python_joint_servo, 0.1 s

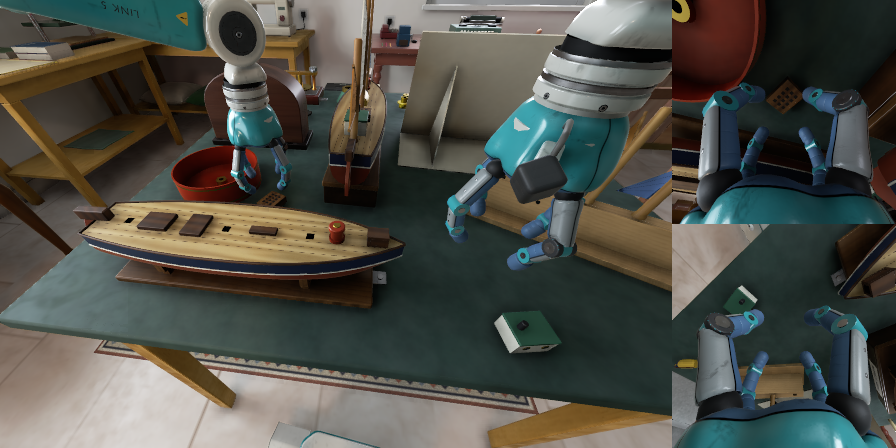R joints 68 38 -74 112 73 -87 70, 370 -109 132, 0 0 -100, 96 28 0, 61, tips 0 -37 123, 37 0 123, 0 37 123, -37 0 123. L joints 66 42 -78 79 -101 73 30, 509 223 63, 0 0 -100, 94 -34 0, 58, tips 0 35 123, 36 0 123, 0 -36 123, -36 0 123. Torso joints 482. Base. Head 12 44. Camera 157 17 319, 70 15 -70, 21 -98 0
right.servo_j([1.179, 0.669, -1.297, 1.958, 1.278, -1.519, 1.217])
right.gripper.move(0.061)
right.move_thumb(0.000, -0.037, 0.123)
right.move_index(0.037, 0.000, 0.123)
right.move_middle(0.000, 0.037, 0.123)
right.move_ring(-0.037, 0.000, 0.123)
left.servo_j([1.150, 0.739, -1.368, 1.372, -1.762, 1.270, 0.529])
left.gripper.move(0.058)
left.move_thumb(0.000, 0.035, 0.123)
left.move_index(0.036, 0.000, 0.123)
left.move_middle(0.000, -0.036, 0.123)
left.move_ring(-0.036, 0.000, 0.123)
torso.move(0.482)
base.move(0.000, 0.000, 0.000)
head.move(0.210, 0.768)

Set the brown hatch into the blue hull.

right.servo_j([1.180, 0.669, -1.297, 1.958, 1.278, -1.519, 1.216])
right.gripper.move(0.060)
left.servo_j([1.146, 0.729, -1.372, 1.367, -1.771, 1.262, 0.536])
left.move_thumb(0.000, 0.036, 0.123)
left.move_index(0.035, 0.000, 0.123)
left.move_ring(-0.035, 0.000, 0.123)
